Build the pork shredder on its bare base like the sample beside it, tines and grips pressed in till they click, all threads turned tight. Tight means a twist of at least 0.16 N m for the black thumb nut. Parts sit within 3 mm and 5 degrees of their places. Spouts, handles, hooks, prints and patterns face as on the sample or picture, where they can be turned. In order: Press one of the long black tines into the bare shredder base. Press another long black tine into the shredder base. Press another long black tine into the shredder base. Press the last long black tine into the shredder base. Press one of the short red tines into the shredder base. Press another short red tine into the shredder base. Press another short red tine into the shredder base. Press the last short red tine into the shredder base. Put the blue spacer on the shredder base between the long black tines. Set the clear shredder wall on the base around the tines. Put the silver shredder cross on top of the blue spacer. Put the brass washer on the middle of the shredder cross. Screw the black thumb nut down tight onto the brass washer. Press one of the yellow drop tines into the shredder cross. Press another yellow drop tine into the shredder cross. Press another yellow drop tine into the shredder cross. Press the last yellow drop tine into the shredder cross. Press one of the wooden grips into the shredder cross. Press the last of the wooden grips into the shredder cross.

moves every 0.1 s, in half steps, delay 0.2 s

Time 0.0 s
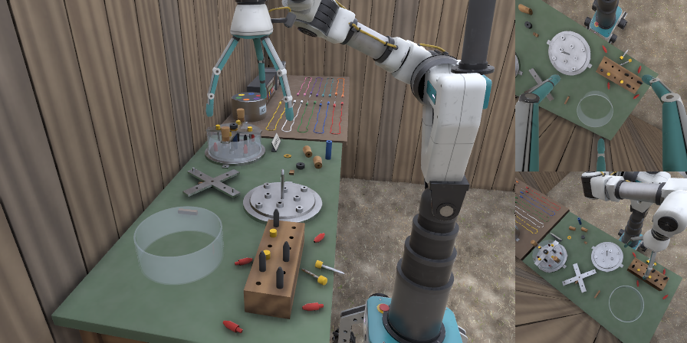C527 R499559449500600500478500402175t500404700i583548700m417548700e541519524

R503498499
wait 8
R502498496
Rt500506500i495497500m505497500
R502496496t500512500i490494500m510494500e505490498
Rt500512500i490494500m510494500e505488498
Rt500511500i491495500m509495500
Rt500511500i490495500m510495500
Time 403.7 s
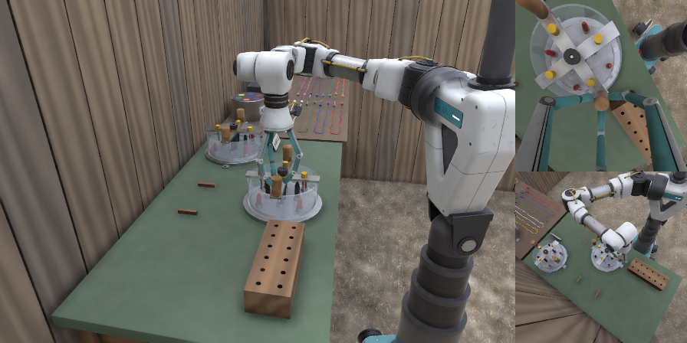C527 R512618477500600500525500403033t500477699i519511699m480512699e540554560

Rt500504500i500501500m499501500
Rt500503499i495497498m504498499
Rt500506498i489493496m510494497
Rt500509496i484490494m514492495
Ri486492495
R501498498t500509497m513493496
R498498499
hold
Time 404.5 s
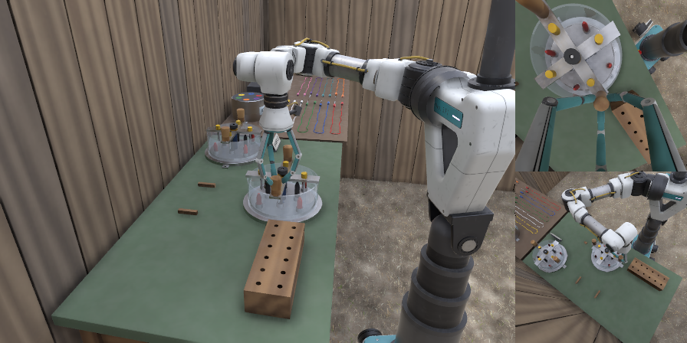C527 R512618477500600500525500403026t500482698i517509699m482510699e540554560

hold
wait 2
R504498497
R505498498
hold
R505498498
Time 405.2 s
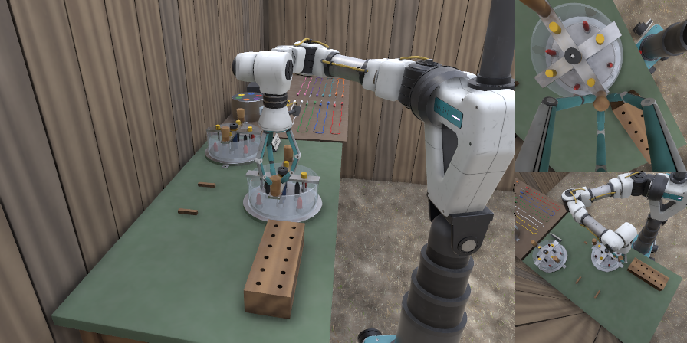C527 R511618477500600500524500403026t500482698i516509699m482510699e540554560

R504498497
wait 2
Rt500504499i493496498m507497498
Rt500501500i499500500m500500501
Rt500499500i501501500m499500500
Rt500498500i501501500m499501500
Rt500498500i502501500m499501500
Rt500497500i502501500m498501500
Rt500497500i503502500m497502500
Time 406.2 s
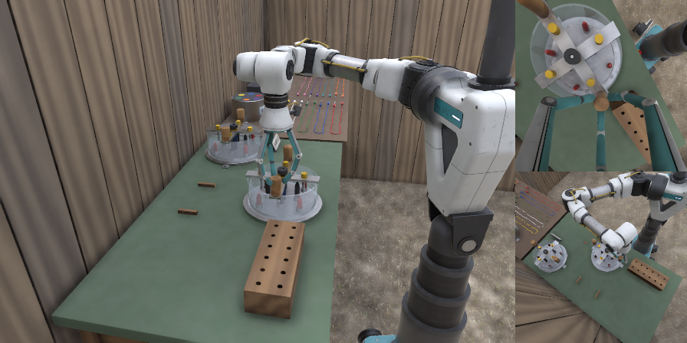C527 R512618477500600500525500403030t500479699i518510699m480511699e540554560

Rt500497500i504502500
Rt500497501i503502500
Rt500497501
R504490497t500493500i505503500m496502500
R504474497t500490500i508505500m492505500
R503448499i507504500
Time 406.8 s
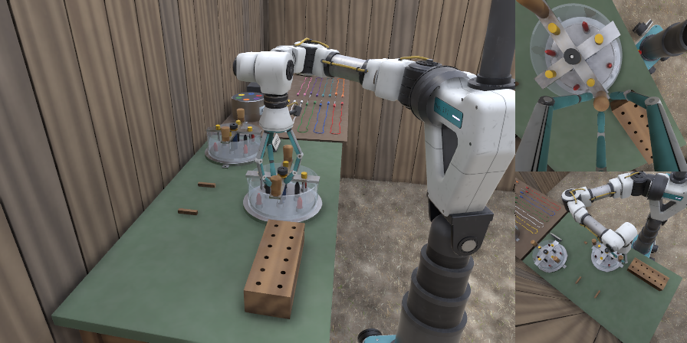C527 R512618477500600500525500403040t500474699i523513699m477513699e540554560

R501420498e504464500
R501402498
R502394496502500501500t500499500
R504406497
R504426497
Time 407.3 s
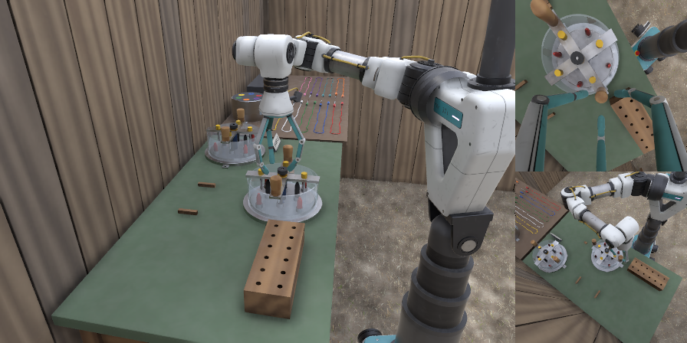C527 R511606477500600500524500403059t500464699i531518699m469518699e540549559

R504454497
hold
R503490499
hold
hold
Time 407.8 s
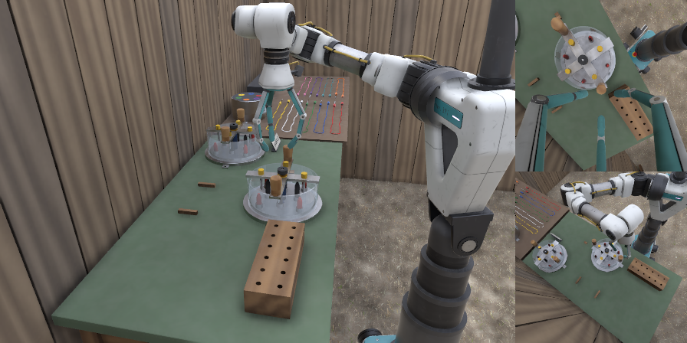C527 R512592477500600500524500403059t500464699i531518699m469518699e539543557

hold
hold
hold
hold
R502498496
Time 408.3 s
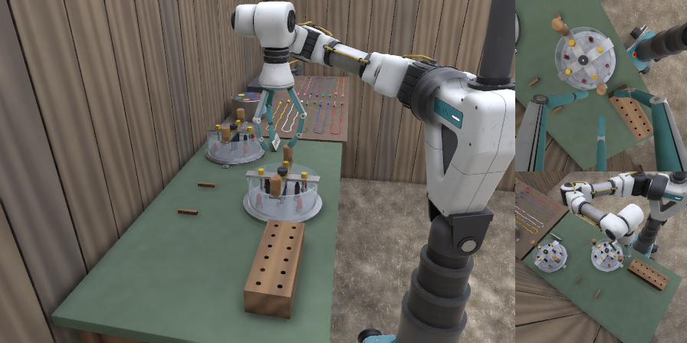C527 R512592477500600500525500403059t500464699i531518699m469518699e539543557

hold
hold
hold
hold
hold
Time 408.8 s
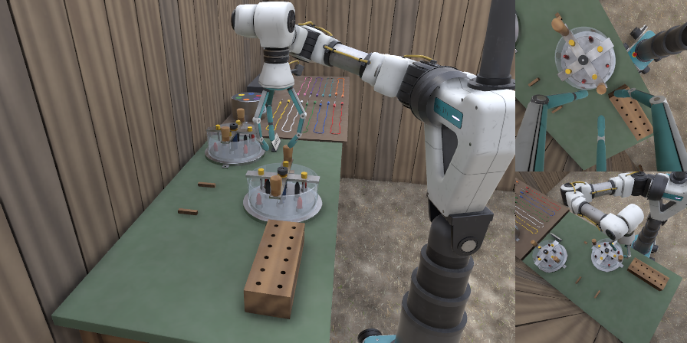C527 R512592477500600500525500403059t500464699i531518699m469518699e539543557

done
